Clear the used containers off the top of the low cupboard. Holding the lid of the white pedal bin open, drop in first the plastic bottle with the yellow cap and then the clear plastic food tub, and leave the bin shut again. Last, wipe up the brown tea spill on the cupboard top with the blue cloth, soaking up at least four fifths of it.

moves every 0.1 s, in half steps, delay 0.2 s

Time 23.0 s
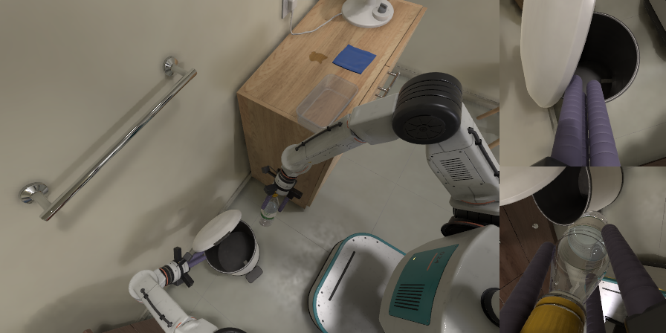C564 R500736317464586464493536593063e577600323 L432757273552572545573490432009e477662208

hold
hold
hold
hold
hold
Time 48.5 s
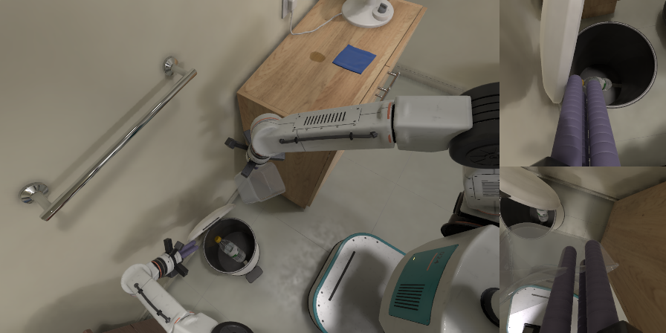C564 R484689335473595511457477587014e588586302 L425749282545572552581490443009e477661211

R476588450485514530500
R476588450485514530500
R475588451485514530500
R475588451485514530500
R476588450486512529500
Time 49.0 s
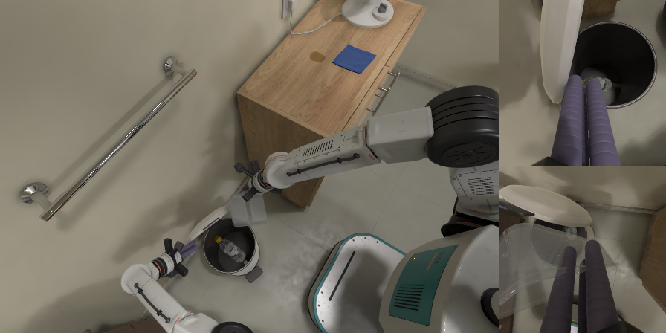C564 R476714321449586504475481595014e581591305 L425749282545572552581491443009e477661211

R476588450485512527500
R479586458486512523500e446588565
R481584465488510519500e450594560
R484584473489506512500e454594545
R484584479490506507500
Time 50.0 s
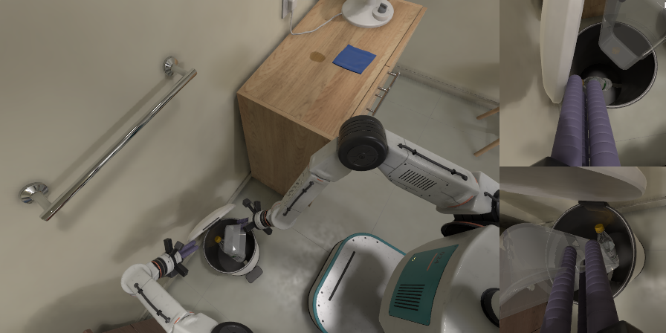C564 R464761302427568499497498600014e557631324 L425749282545572552581491443009e477661211

R500506497
hold
hold
hold
hold
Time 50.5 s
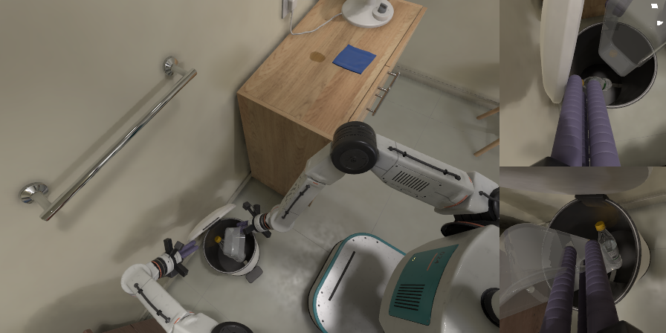C564 R463766301426567499498500600014e555639325 L425749282545572552581490442009e477661211

hold
hold
hold
hold
R503498500499500501540
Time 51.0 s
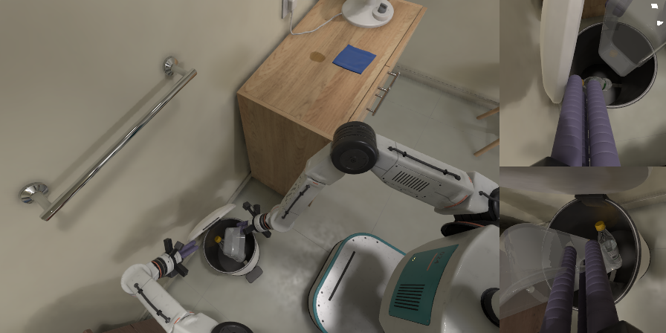C564 R463766301426567499498500600014e555639325 L425749282545572552581490442009e477661211

R503498500499500501540
R500496500500500500540
R500496500500500500540
R501496501501500501540
R503498500499500501540
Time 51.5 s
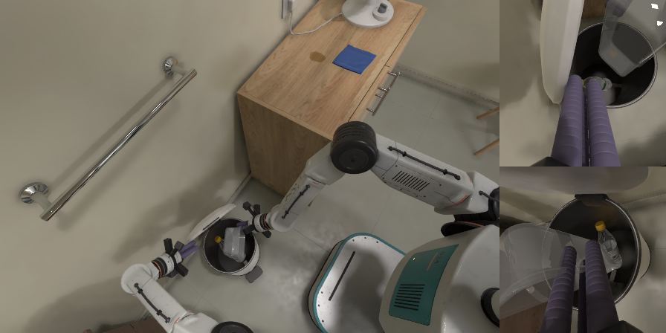C564 R463766301426567498498500600014e555639325 L425749282545572552581490442009e477661211

R501498499499500501539
hold
hold
hold
hold
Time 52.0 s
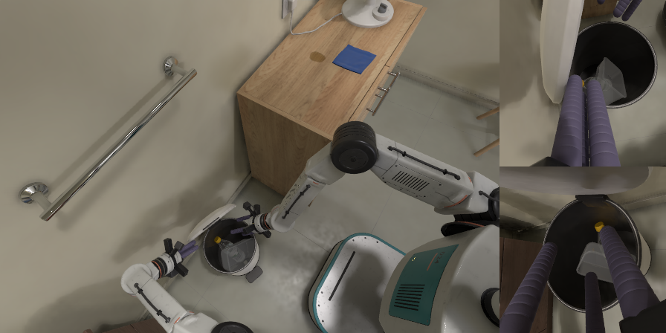C564 R463766301425567498498500600058e555639326 L425749282545572552581490442009e477661211

hold
hold
hold
hold
hold
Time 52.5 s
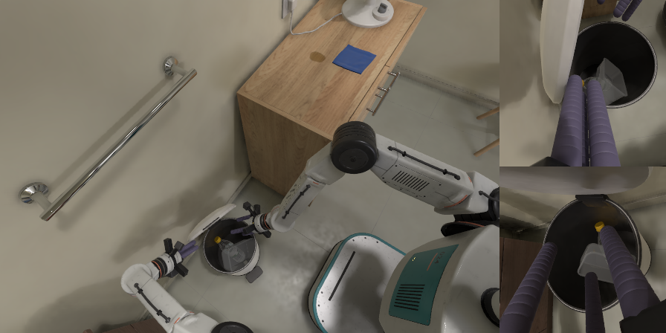C564 R463766301425567498498500600058e555639326 L425749282545572552581490442009e477661211

hold
hold
hold
hold
hold
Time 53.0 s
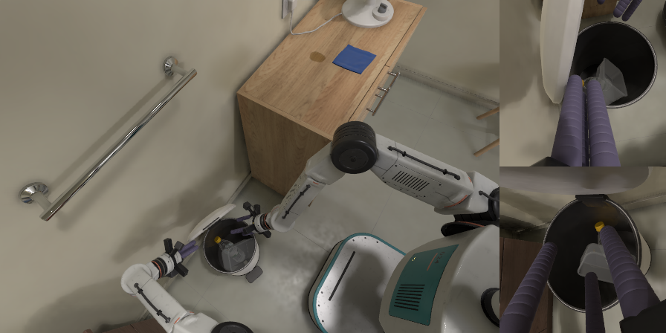C564 R463766301425567498498500600058e555639326 L425749282545572552581490442009e477661211

hold
hold
hold
hold
hold
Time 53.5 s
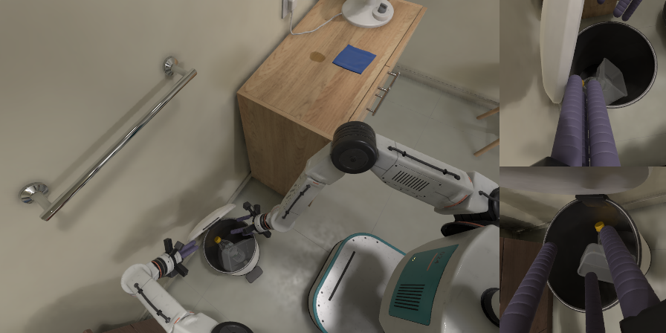C564 R463766301425567498498500600058e555639326 L425749282545572552581490442009e477661211

hold
hold
hold
hold
hold
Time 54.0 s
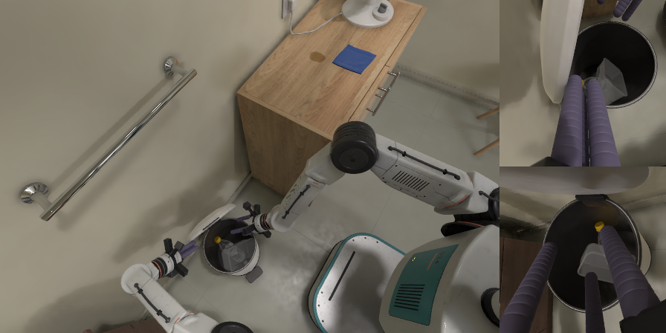C564 R463766301425567498498500600058e555639326 L425749282545572552581490442009e477661211

R509474511
R516448524
R521424536500500500500
R525412543
R526404548
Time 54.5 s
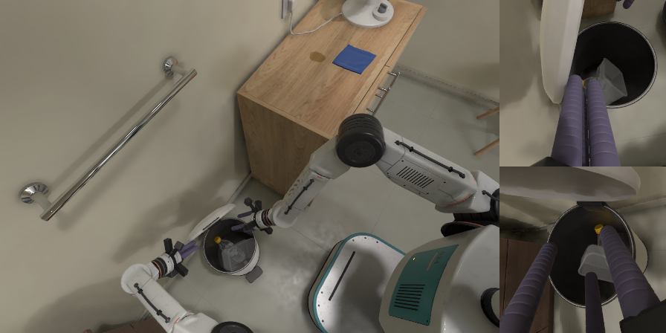C564 R466759304425567498498500600058e558634327 L425749282545572552581490442009e477661211

R526404548
R528404549
R531406549500500497500
R538412553498500487500 L510498496501498501500
R546420558498500476500 L517498488
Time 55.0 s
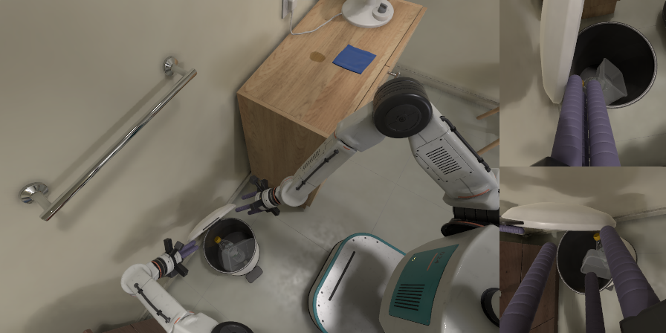C564 R473733317425567498498500600058e573612334 L425749282545572552581490442009e477661211

R549422561497502472500 L522496483500498503500
R549422561497502472500 L529500478500498503500
R551422563498500470500 L535504475499496501500
R551422563498500470500 L538510472497494500500
R552422561498502470500e528468463 L539516471497494500500
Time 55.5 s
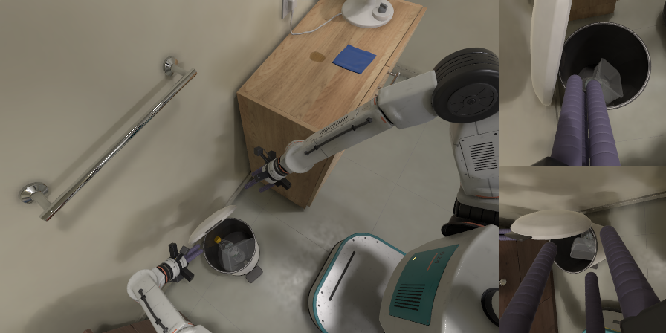C564 R485711333441581497498503600058e592592329 L430750278543573554583492444009e477653205

R552422564498502470500e521478467 L542522468496494501500
R551422563498500470500e514486480 L542526468496492501500
R552420564498500470500 L540530470494490500500
R552420564498502470500 L540536472493488499500
R554422563497502472500 L540540472492488500500
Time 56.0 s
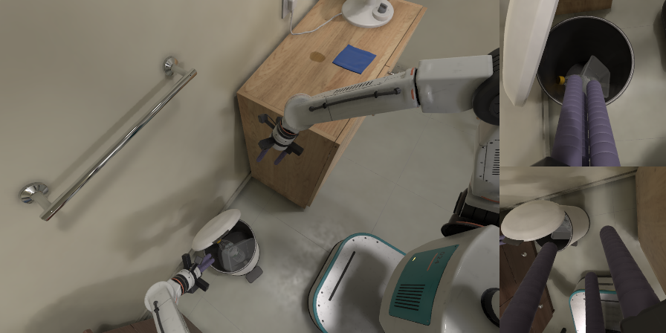C564 R499690350465594495500505600058e602583321 L441756269539575554587491451009e478643196

R554420563497500472500 L539548474492488500500
R555422564498500473500 L538554475489486500500
R559440571502500480500 L532562478487482499500
R565458579504502490500 L524566481489482500500
R570472584506502497500 L518558478489484500500
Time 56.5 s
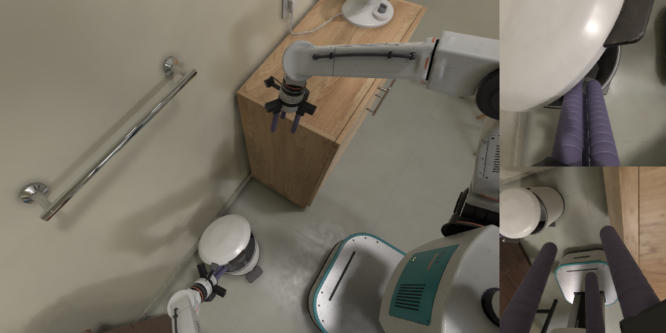C564 R514669367488599493502507600058e604583322 L451770262532579552592486464009e478641192

R571482585507502501500 L512538473490488499500
R574484585507502504500 L504496465494494500500
R572484583507502504500 L494454458
R574484582507502504500 L489420462
R572486583507502504500 L490410471
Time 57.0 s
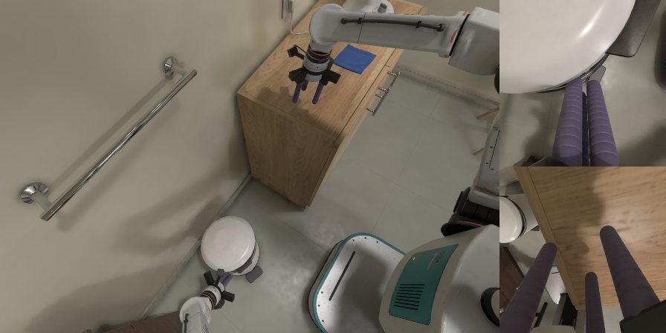C564 R533663390488599499504502600058e615582329 L454779254527583549596484475009e477643191

R571486585507502504500 L490420479
R570486584507502504500 L493440485
R570484584507502504500 L497468492
R571484582507500504500
R571486582507500504500
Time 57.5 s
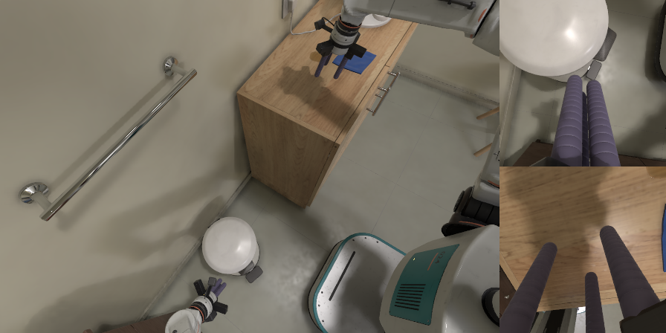C564 R552659413484599505506496600058e628584337 L451759247526583549596484475009e483627184

R571484582510502504500
R571484582510502504500
R568484579507502504500
R556488565506502503500
R542492549506502503500
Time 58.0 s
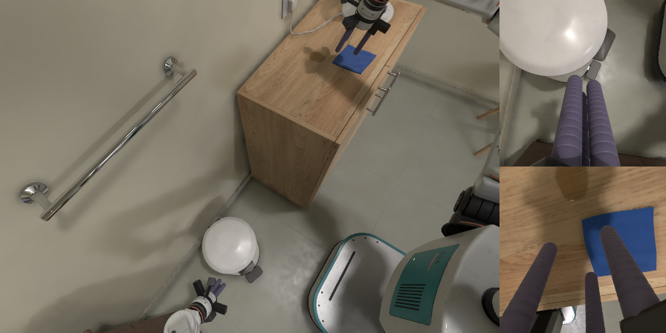C564 R572655437480597512507490599058e638589345 L451759247527583549595484475009e483627184

R522492524 L501498499
R507496504
hold
hold
hold
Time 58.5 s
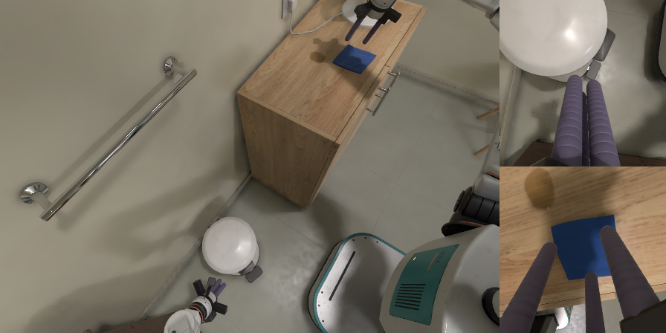C564 R579654446478597514508487599058e641593350 L451759247527583549595484475009e483627184

hold
R500496497 L499500499
hold
hold
L500498500
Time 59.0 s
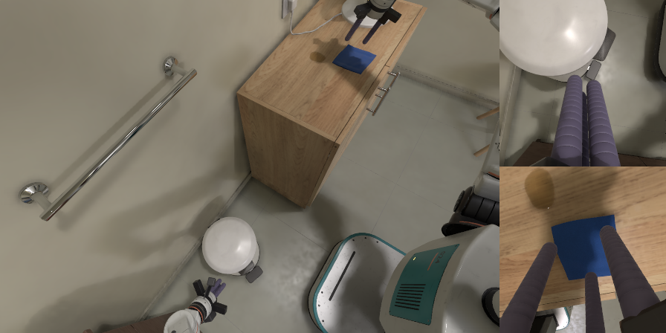C564 R579654445478597515508487599058e641592350 L451759247527583549595484475009e483627184

hold
hold
hold
hold
hold
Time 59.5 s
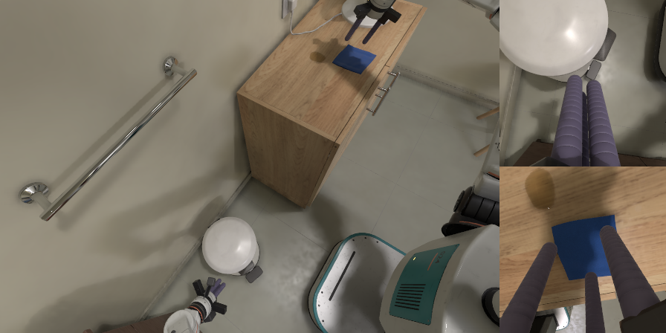C564 R579654445478597515508487599058e641592350 L451759247527583549595484475009e483627185

hold
hold
hold
hold
hold
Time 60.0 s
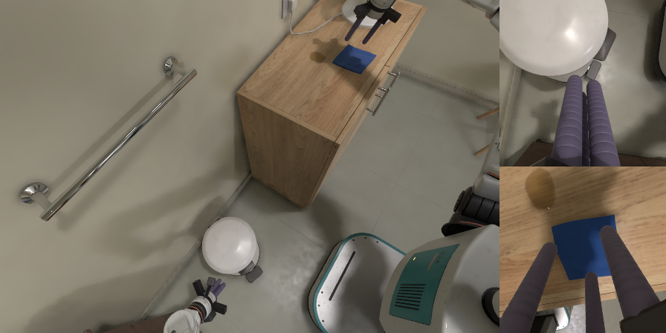C564 R579654445478597515508487599058e641592350 L451759247527583549595484475009e483627185

hold
hold
hold
hold
hold
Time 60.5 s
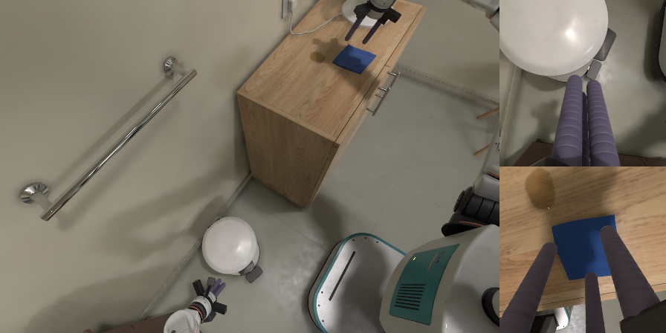C564 R579654445478597515508487599058e641592350 L451759247527583549595484475009e483627185

hold
hold
hold
hold
hold
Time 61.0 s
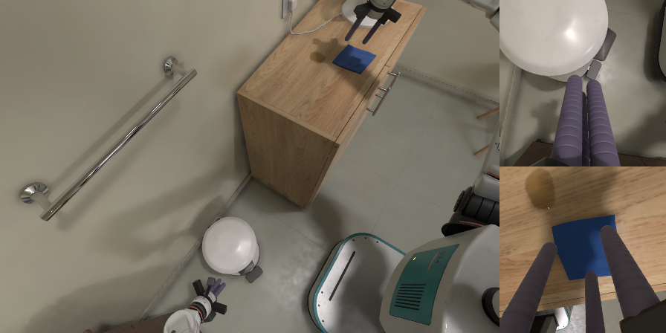C564 R579654445478597515508487599058e641592350 L451759247527583549595484475009e483627185

hold
hold
hold
hold
hold
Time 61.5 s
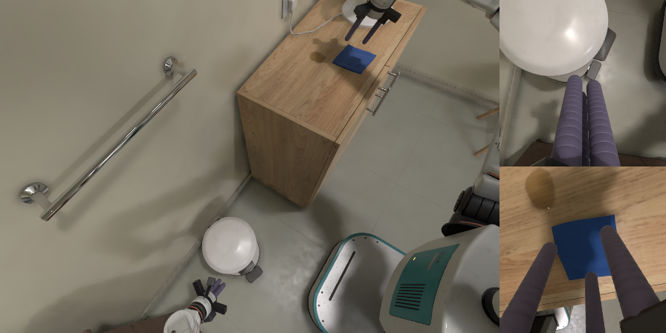C564 R579654445478597515508487599058e641592350 L451759247527583549595484475009e483627185

hold
hold
hold
hold
hold
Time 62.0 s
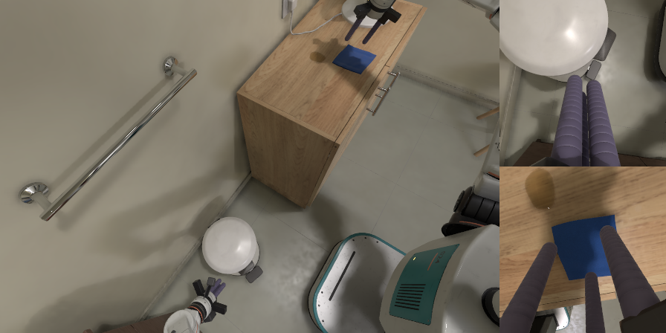C564 R579654445478597515508487599058e641592350 L451759247527583549595484475009e483627185

hold
hold
hold
hold
hold
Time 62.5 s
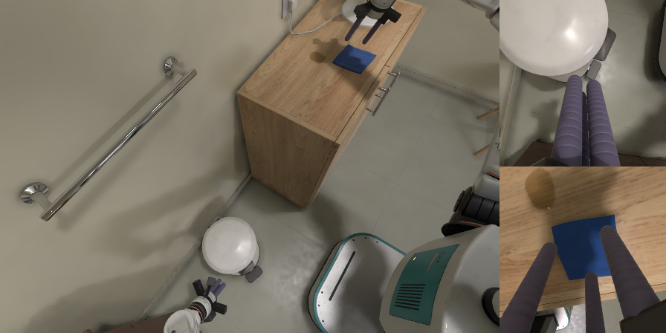C564 R579654445478597515508487599058e641592350 L451759247527583549595484475009e483627185

hold
hold
hold
hold
hold
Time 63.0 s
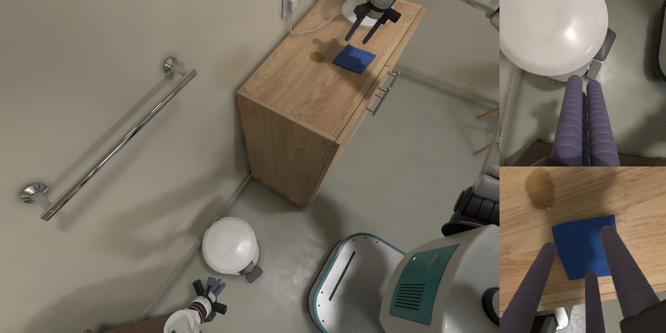C564 R579654445478597515508487599058e641592350 L451759247527583549595484475009e483627185

hold
hold
hold
hold
hold
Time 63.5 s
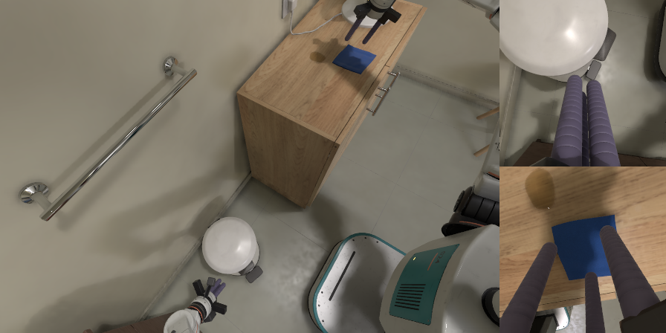C564 R579654445478597515508487599058e641592350 L451759247527583549595484475009e483627185

hold
hold
hold
hold
hold
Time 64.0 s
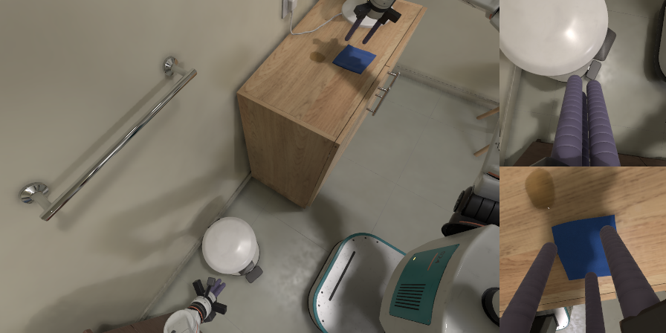C564 R579654445478597515508487599058e641592350 L451759247527583549595484475009e483627185

hold
hold
hold
hold
hold
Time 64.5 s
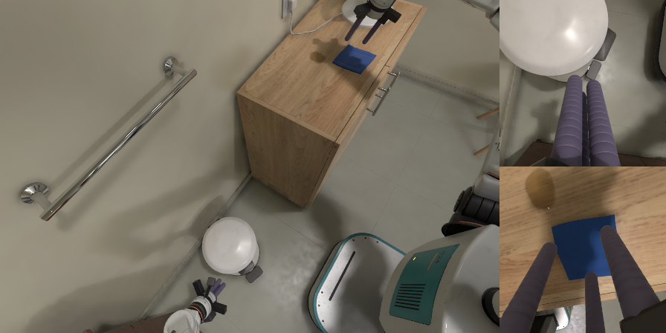C564 R579654445478597515508487599058e641592350 L451759247527583549595484475009e483627185

hold
hold
hold
hold
R500516497 L501498499500500500540
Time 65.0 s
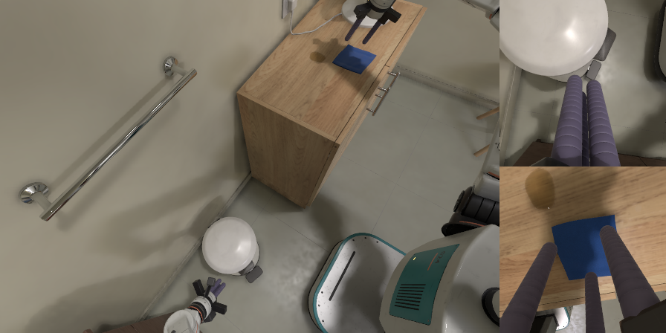C564 R579654445478597515508487599058e641592350 L451759247527583549595484475009e483627185

R500538497 L501498499500500500540
R501558499 L500498500500500500540
R503566500 L500498500500500500540
R503558500 L501498499500500500540
R503540497 L501498499500500500540
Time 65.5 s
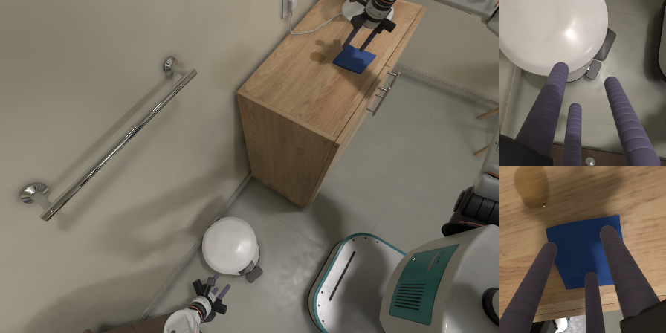C564 R579663445478597514508487599058e642593351 L451759247527583549595484475055e483627185

R501522496 L501498499500500500527
R499510499
R487504502
R473500508
R458500512 L499500499
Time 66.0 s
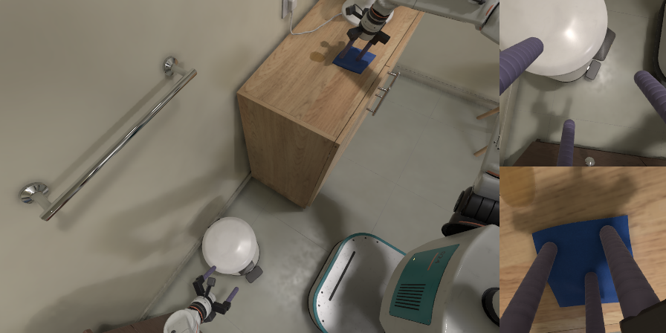C564 R579672445478597515508487599058e642595352 L451759247527583549595483475116e483627185

R448498517
R445498517
R445498517
R447498518
R444498518
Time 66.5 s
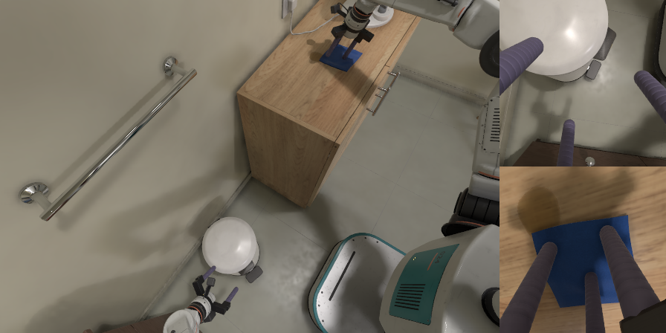C564 R566672450479597514508487599058e632599356 L451759247527583549595483475116e483627185

R444498518
R445498517
R448498514
R451498508
R457498492
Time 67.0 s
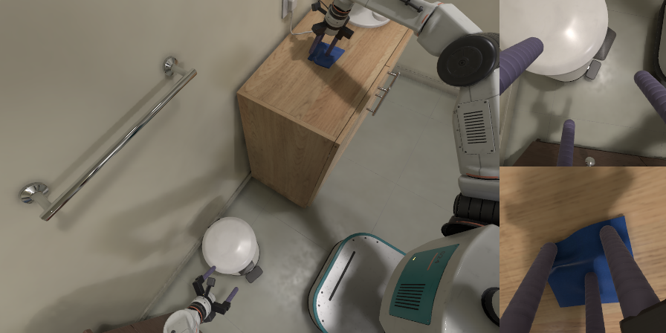C564 R550672455479597514508487599058e617608361 L451759247527583549595483475116e483627185

R470498474
R491496463
R513498463
R535498472
R549498483
